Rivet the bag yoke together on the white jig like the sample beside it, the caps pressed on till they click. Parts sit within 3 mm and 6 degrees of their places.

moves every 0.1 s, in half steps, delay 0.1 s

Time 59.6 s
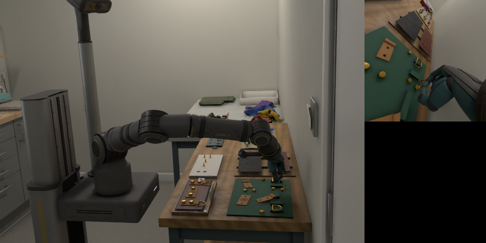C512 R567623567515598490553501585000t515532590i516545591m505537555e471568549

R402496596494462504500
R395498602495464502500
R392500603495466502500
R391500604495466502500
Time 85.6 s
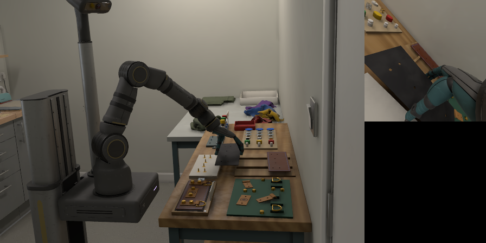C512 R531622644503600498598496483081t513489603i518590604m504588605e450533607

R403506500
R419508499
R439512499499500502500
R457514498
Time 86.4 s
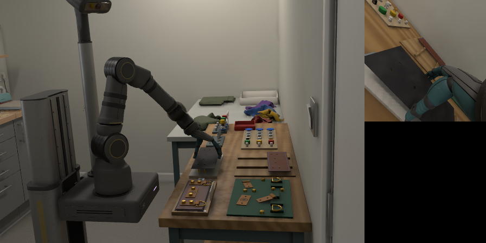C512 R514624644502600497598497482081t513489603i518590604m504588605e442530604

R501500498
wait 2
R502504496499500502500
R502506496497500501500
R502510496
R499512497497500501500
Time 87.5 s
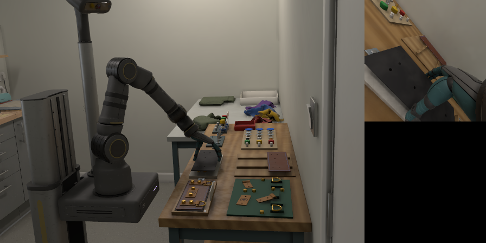C512 R514627644501600495598498482081t512489603i518590604m504588605e443531605

R502508496
R501506498
R501504498
hold
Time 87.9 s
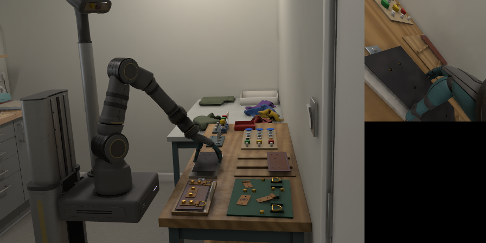C512 R514628644501600494599498483081t512489603i518590604m504588605e444531606

hold
R501502498
hold
R500502500
hold
R501504498
hold
R502506496
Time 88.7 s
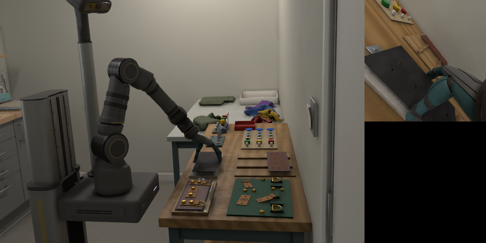C512 R514629644501600494599498483081t512489603i518590603m504588605e444531606

hold
hold
R501502498t501504501i500498501m500499500
hold
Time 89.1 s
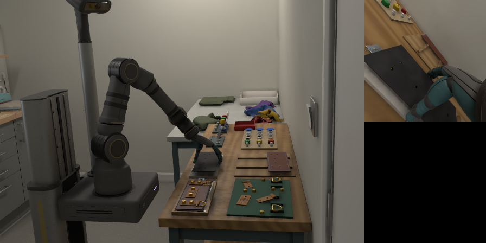C512 R514629644501600494599498483081t512489603i518591603m504587605e445531606

hold
hold
R501498498
R501494498
R501492498
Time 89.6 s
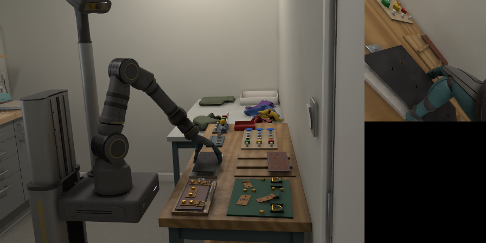C512 R514629644501600494599498483081t512490603i518591604m504587605e444531606

R501492498
R501492498
hold
hold
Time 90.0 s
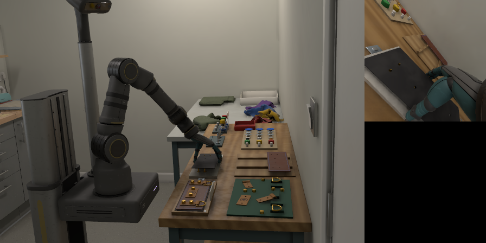C512 R514628644501600494599498483081t513490603i518590604m504587605e444531606

hold
hold
hold
hold
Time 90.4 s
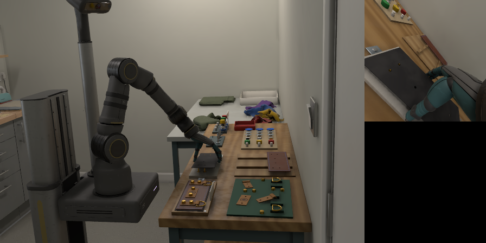C512 R514628644501600494599498483081t513490603i518590604m504587605e444531606

hold
R501500498502502501500
R501500498503502499500
R501500498504500500500
R501500498505500498500
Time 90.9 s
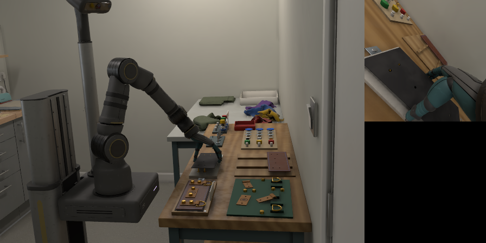C512 R514628644501600495598498482081t513490603i518590604m504587605e444531606

hold
R499500497505500498500
R499502497506500501500
R499502497507500499500
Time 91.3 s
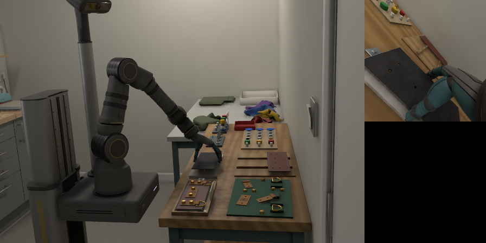C512 R514628644502600498598498482081t513490603i518590604m504587605e444531605

hold
R501500498504500500500
R501500498504500500500
hold
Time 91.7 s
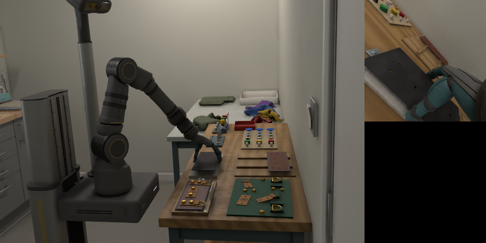C512 R514628644502600501598498482081t513490603i518590604m504587605e443531605

R502500496503500499500
hold
R501502498
R501504498
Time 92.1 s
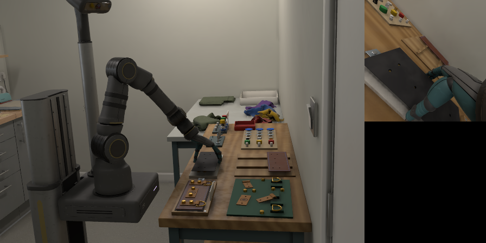C512 R514629644503600502598498482081t513490603i518590604m504587605e443531605

R499504497
hold
R502502496
hold
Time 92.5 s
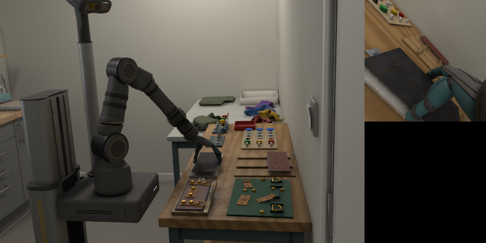C512 R514629644503600502598498482081t513490603i518590604m504587605e443531605

R503502499
R500500500
hold
R498502499
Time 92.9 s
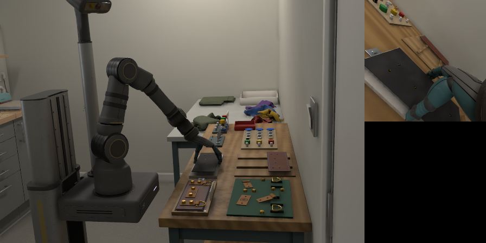C512 R514629644503600502598498482081t513490603i518590604m503588605e443531605

hold
R501504498
hold
R502504496
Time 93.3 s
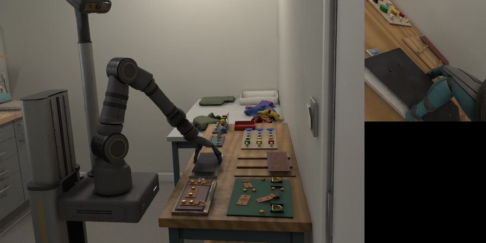C512 R514630644503600502598497482081t513490603i518590604m503588605e443531605

hold
hold
R501500498
R501498498
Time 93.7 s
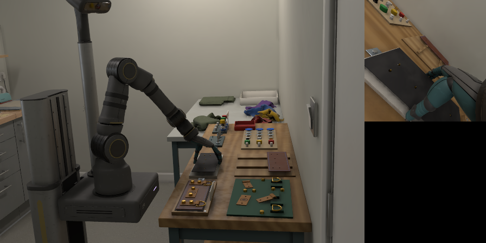C512 R514630644503600502598497482081t513490603i518590604m504588605e443531605

R501492498
R501488498
R501486498
R501486498
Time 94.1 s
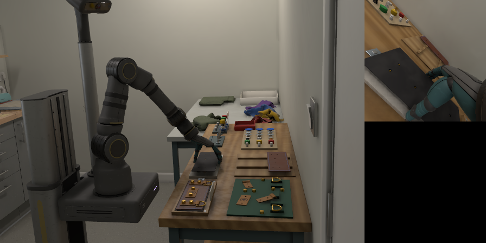C512 R514628644503600502598498482081t513490603i518590604m504588605e443531604

hold
hold
hold
hold
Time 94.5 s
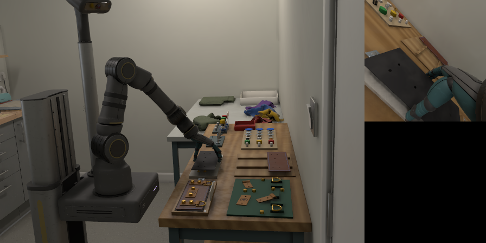C512 R514627644503600502598498482081t513490603i518590604m504588605e442530604

R501500498502500501500
R501502498
R501504498503500499500
R501504498
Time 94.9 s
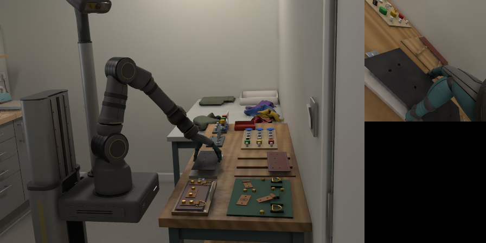C512 R514628644502600503598498482081t513490603i518590604m504588605e442531604

R501504498
hold
R501504498
R501506498
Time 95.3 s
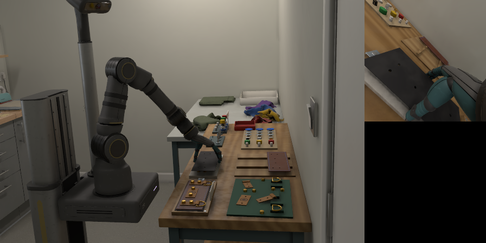C512 R514628644503600503598498482081t513490603i518590604m504588605e443531604

hold
R500504496
hold
R501500498
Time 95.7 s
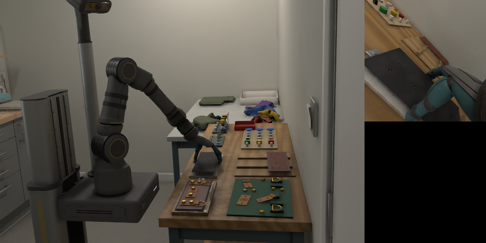C512 R514629644503600503598498482081t513490603i518590604m504588605e443531605

hold
R502500501
R500502500
R499502497
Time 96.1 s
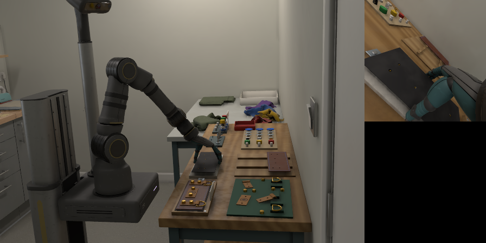C512 R514629644503600503598498482081t513490603i518590604m504588605e443531605

R499502497
R501504498
R501504498
R501504498502500501500
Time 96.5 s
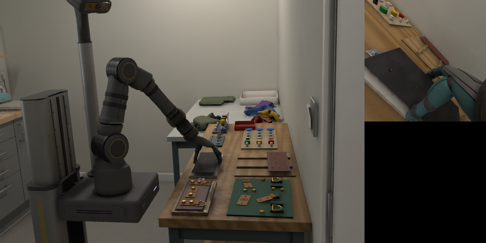C512 R514630644503600503598497482081t513490603i518590604m504588605e443531605

hold
hold
hold
Rt500501500
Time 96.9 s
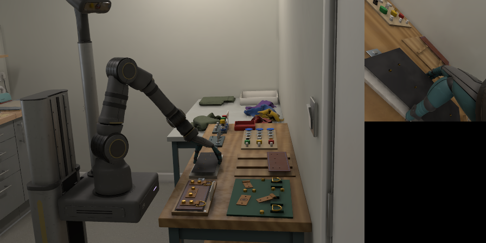C512 R514630644504600504598497482081t513490603i518590604m503588605e443531605

Ri500499500m500499500
Rt500499500i500501500m500501500
Rt500499500i500502499m500502500
Rt500498500i500502499m500503500
